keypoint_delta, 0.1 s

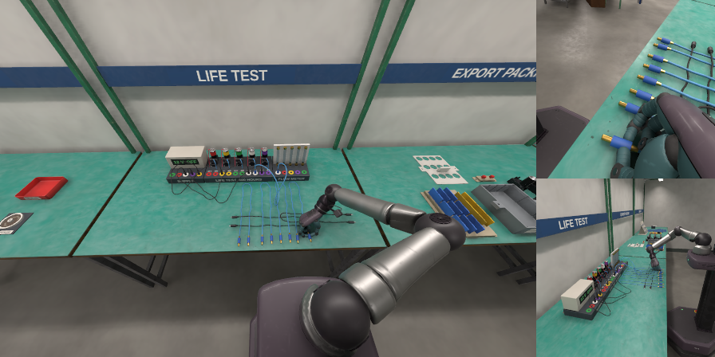R 185 791 353, 6 89 -45, -99 0 -13, 0, tips 19 34 106, 19 56 107, 7 43 67, -10 40 60, -21 40 54. Base. Camera 786, 0 74 67, 100 0 0

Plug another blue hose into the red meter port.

R499501499497499499506499500t501519489i504483489m500500497r500501498l500500499 B500500500
